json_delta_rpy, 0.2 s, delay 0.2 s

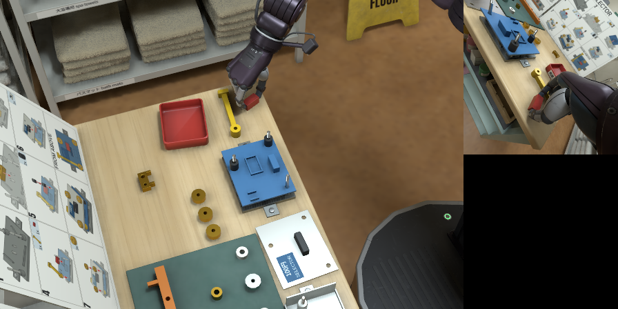R 455 -283 867, 1 1 -100, 93 37 1, 17, tips 13 19 104, 13 59 105, 5 38 52, -9 35 47, -18 35 42. Base. Camera 766 552 1923, -18 -56 -81, -94 34 -3

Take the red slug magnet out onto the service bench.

{"arm": {"grip": 0.35, "thumb": {"thumb_x": -0.1, "thumb_y": -5.0, "thumb_z": 0.2}, "index": {"index_x": -0.1, "index_y": 5.2, "index_z": 0.2}, "middle": {"middle_x": 0.0, "middle_y": -1.0, "middle_z": 4.1}, "ring": {"ring_x": 0.2, "ring_y": -1.2, "ring_z": 2.1}, "little": {"little_x": 0.2, "little_y": -1.5, "little_z": 2.2}}}
